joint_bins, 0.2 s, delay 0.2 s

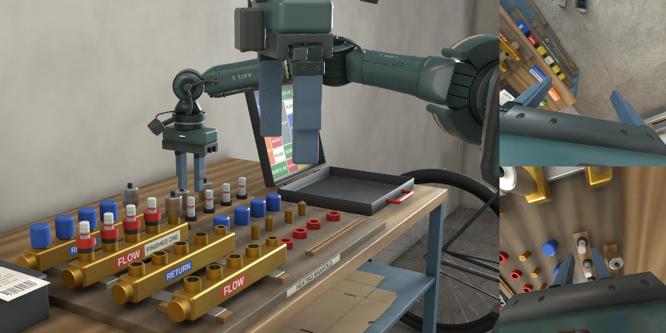R joints 103 61 -118 55 -75 80 -54, 502 -557 108, 0 0 -100, 71 -70 0, 32. L joints 134 33 -119 74 -55 98 -146, 504 230 362, 0 0 -100, 0 100 0, 110. Torso joints 421. Base. Camera 660 817 480, -20 -95 -24, -98 20 0

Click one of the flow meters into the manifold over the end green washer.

119 127 129 127 130 120 128 55 128 128 128 128 128 128 128 255 128 128 128 128
